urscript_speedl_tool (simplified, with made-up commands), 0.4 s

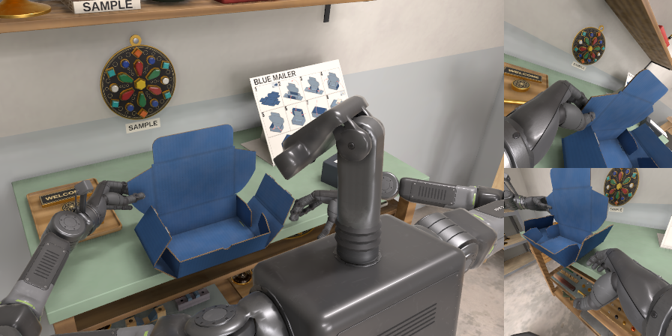R 169 720 940, -53 75 -39, -75 -20 63, 75, tips 15 2 125, 21 91 125, 4 92 125, -13 93 122, -28 94 108. L -251 616 911, 80 30 53, 51 14 -85, 0, tips 16 -40 124, 20 -53 125, 4 -51 125, -12 -50 121, -28 -50 109. Base. Camera 1569, 2 51 86, 100 -4 0

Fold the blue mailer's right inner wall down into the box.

right: speedl(in_tool([0.048, 0.037, 0.015, -0.80, 0.32, -0.14]), a=5)
right: rq_move(54)
right: set_thumb([0.000, 0.000, 0.000])
right: set_index([0.000, 0.000, 0.000])
right: set_middle([0.000, 0.000, 0.000])
right: set_ring([0.000, 0.000, 0.000])
right: set_little([0.000, 0.000, 0.000])
left: speedl(in_tool([0.000, 0.001, 0.000, 0.00, 0.00, 0.00]), a=5)
left: rq_move(255)
left: set_thumb([0.000, 0.000, 0.000])
left: set_index([0.000, 0.000, 0.000])
left: set_middle([0.000, 0.000, 0.000])
left: set_ring([0.000, 0.000, 0.000])
left: set_little([0.000, 0.000, 0.000])
set_base([0.000, 0.000, 0.000])
